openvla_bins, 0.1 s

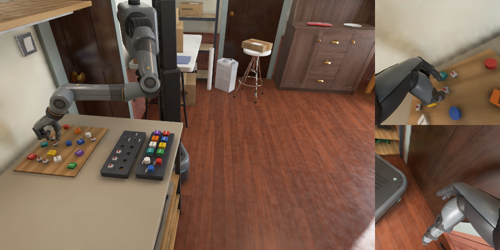R -402 -238 1886, 22 74 63, -90 40 -15, 96, tips 17 -13 122, 29 106 123, 6 107 125, -18 107 121. L -597 57 970, -1 82 57, 99 -7 13, 14, tips 17 -25 124, 25 -67 125, 6 -44 75, -13 -40 67. Base. Camera 1468, 1 -82 -58

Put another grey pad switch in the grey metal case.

128 128 128 128 128 128 255 128 128 128 128 128 128 128 128 128 128 128 128 128 132 131 128 130 129 38 128 128 128 128 128 128 128 128 128 128 128 128 128 128 128
